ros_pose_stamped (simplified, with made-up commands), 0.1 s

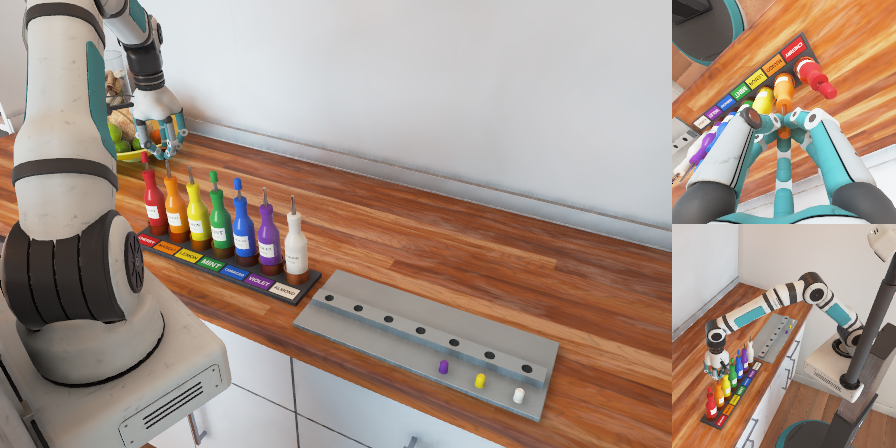R 410 520 242, 0 0 -100, 95 33 0, 9, tips 0 -12 145, 11 -4 145, 8 11 145, -7 10 144, -12 -4 144. Base. Camera -40 -514 774, 56 60 -57, 73 -69 -1
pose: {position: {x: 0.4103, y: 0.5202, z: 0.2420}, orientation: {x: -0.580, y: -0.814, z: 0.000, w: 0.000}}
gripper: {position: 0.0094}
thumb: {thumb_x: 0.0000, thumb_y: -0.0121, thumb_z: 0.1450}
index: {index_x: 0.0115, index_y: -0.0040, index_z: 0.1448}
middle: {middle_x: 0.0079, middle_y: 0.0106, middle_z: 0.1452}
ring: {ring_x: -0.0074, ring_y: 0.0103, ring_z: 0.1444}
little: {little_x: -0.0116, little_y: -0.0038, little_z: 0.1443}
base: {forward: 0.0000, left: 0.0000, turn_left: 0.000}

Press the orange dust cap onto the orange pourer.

pose: {position: {x: 0.4099, y: 0.5201, z: 0.2349}, orientation: {x: -0.580, y: -0.814, z: -0.001, w: 0.000}}
gripper: {position: 0.0000}
thumb: {thumb_x: 0.0000, thumb_y: 0.0028, thumb_z: 0.1358}
index: {index_x: -0.0094, index_y: 0.0030, index_z: 0.1297}
middle: {middle_x: -0.0060, middle_y: -0.0080, middle_z: 0.1300}
ring: {ring_x: 0.0039, ring_y: -0.0075, ring_z: 0.1304}
little: {little_x: 0.0077, little_y: 0.0047, little_z: 0.1303}
base: {forward: 0.0000, left: -0.0001, turn_left: 0.000}
